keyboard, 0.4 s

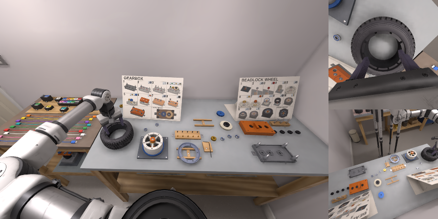R -286 533 436, 0 100 0, -71 0 -70, 80. Base. Head 0 42. Camera 627, 0 67 74, 100 0 0

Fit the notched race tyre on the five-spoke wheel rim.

> f20 q3
